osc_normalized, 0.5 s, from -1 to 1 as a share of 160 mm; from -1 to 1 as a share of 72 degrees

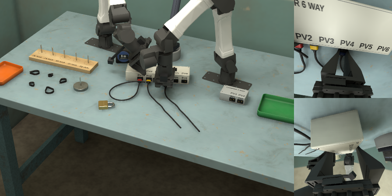R 209 -8 842, -29 65 -70, -91 -42 -1, 70. L 223 102 813, -12 -4 -99, -38 93 1, 17. Camera 1706 857 1885, -72 -41 -57, -50 87 1

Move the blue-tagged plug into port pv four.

[0.002, 0.001, 0.001, 0.000, 0.000, 0.000, -0.59, 0.000, 0.002, 0.019, -0.009, -0.009, 0.003, 0.82]
